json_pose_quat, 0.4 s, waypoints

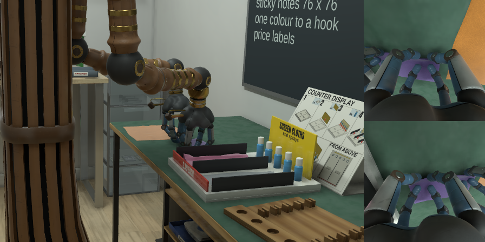R 459 84 23, 6 21 -98, 70 69 19, 31, tips 0 -25 179, 23 0 179, 0 26 179, -27 0 179. L 458 238 22, 6 -21 -98, -70 69 -19, 31, tips 0 24 178, 28 0 179, 0 -27 179, -26 0 179. Base. Camera -238 -1598 548, 35 91 -23, 94 -35 4
{"right": {"position": [0.459, 0.084, 0.023], "rotation": [0.013, -0.378, -0.919, -0.108], "gripper": 0.031, "thumb": [0.000, -0.025, 0.179], "index": [0.023, 0.000, 0.179], "middle": [0.000, 0.026, 0.179], "ring": [-0.027, 0.000, 0.179]}, "left": {"position": [0.458, 0.238, 0.022], "rotation": [0.012, 0.378, -0.920, 0.107], "gripper": 0.031, "thumb": [0.000, 0.024, 0.178], "index": [0.028, 0.000, 0.179], "middle": [0.000, -0.027, 0.179], "ring": [-0.026, 0.000, 0.179]}, "base": [0.000, 0.000, 0.000]}

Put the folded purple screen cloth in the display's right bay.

{"right": {"position": [0.464, 0.081, 0.021], "rotation": [0.015, -0.378, -0.919, -0.108], "gripper": 0.015, "thumb": [0.000, -0.017, 0.179], "index": [0.015, 0.000, 0.179], "middle": [0.000, 0.017, 0.179], "ring": [-0.018, 0.000, 0.179]}, "left": {"position": [0.464, 0.242, 0.020], "rotation": [0.016, 0.378, -0.919, 0.108], "gripper": 0.018, "thumb": [0.000, 0.018, 0.179], "index": [0.020, 0.000, 0.179], "middle": [0.000, -0.018, 0.179], "ring": [-0.017, 0.000, 0.179]}}
